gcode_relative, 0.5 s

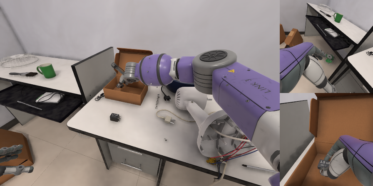R 790 -210 62, 44 40 -81, 69 -72 2, 10, tips 15 28 124, 16 63 125, 7 44 68, -10 40 61. L 526 195 56, 28 -71 -65, -88 -46 12, 96, tips 15 12 123, 21 -106 124, 4 -106 125, -13 -107 122. Camera 210 -41 419, 73 -37 -58, -46 -89 0

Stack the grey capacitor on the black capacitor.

T1 G91 G1 X-88.9 Y42.8 Z30.6 A0.0 B-0.1 C1.0 S0.0
T1 M100 (thumb) 1.3 9.3 -4.0
T1 M100 (index) 2.0 -11.1 -4.2
T1 M100 (middle) 0.1 0.1 -3.9
T1 M100 (ring) 0.0 1.3 -2.8
T2 G91 G1 X0.0 Y-0.1 Z0.0
